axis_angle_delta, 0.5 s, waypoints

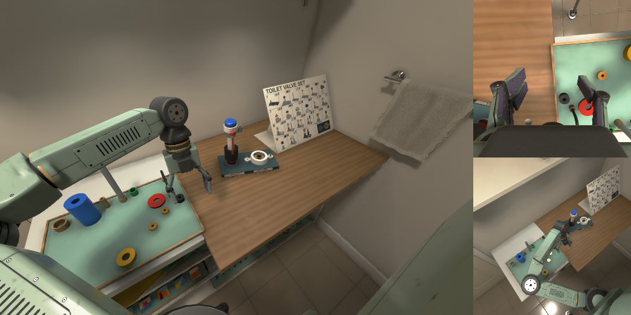R 594 -110 911, -23 2 -97, 8 100 0, 88. Base. Camera 228 -44 1342, 65 -40 -64, -52 -85 0

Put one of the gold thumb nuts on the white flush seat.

position: 1.5 13.7 -4.6; rotation: 0.05 0.33 -0.94 13.7
